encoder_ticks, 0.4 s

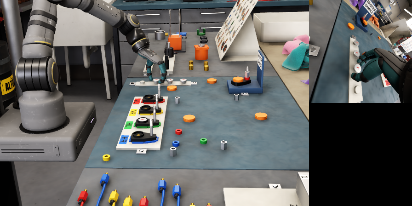R joints -94 29 -46 104 -20 54 98, 381 283 20, 0 0 -100, 83 -56 0, 34, tips 13 16 104, 20 63 106, 5 63 105. Torso joints 470. Base. Camera 504 -1091 469, -9 93 -37, 100 8 -4
978,2382,1520,3228,1819,2664,3165,34,13,16,104,20,63,106,5,63,105,470,0,0,2048

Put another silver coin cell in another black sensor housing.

978,2382,1520,3228,1820,2664,3165,23,13,20,104,20,55,105,5,56,105,470,0,0,2048
